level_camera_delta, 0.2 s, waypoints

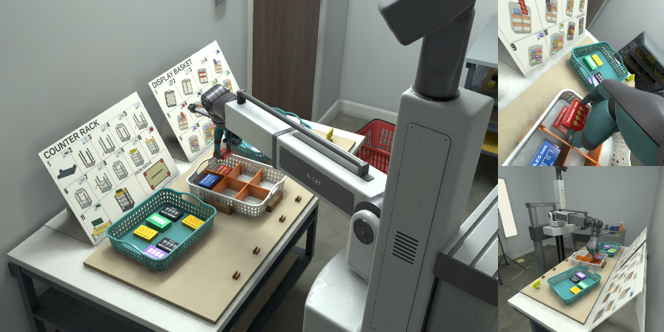R -69 1025 1585, -11 97 -20, 47 23 85, 27, tips 15 14 122, 16 80 123, 7 32 71, -8 28 65, -17 31 57. Base. Camera 1139, 1 56 83, 100 -1 0

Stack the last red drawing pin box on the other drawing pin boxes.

R501506500501500499485t501515497i500484499m500500500r500500499l500500501
